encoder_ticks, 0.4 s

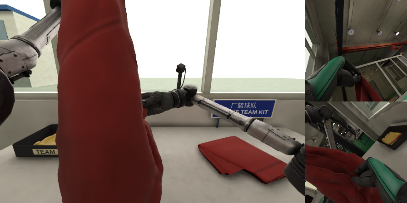R joints 110 19 -78 54 -10 87 -162, 520 39 1124, -92 39 0, 39 91 -11, 0, tips 16 42 125, 22 54 127, 5 51 126, -13 47 122, -28 49 109. L joints 133 1 -3 14 143 -101 -31, 450 93 1444, -71 -68 -18, 11 15 -98, 0, tips 15 -40 125, 22 -52 126, 2 -47 124, -12 -47 122, -28 -49 109. Torso joints 129. Base. Head 0 -2. Camera 227 0 1210, 97 0 -25, 0 -100 0
3298,2266,1163,2657,1931,3038,203,0,16,42,125,22,54,127,5,51,126,-13,47,122,-28,49,109,3561,2063,2014,2205,3672,894,1695,0,15,-40,125,22,-52,126,2,-47,124,-12,-47,122,-28,-49,109,129,0,0,2048,2047,2024

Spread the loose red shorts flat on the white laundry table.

3338,2321,1145,2699,1893,2999,185,0,20,80,105,19,30,116,5,38,119,-13,47,122,-27,49,109,3524,2111,2005,2288,3625,929,1724,0,20,-77,106,18,-28,115,5,-39,120,-12,-47,122,-28,-49,109,131,0,0,2048,2048,2026
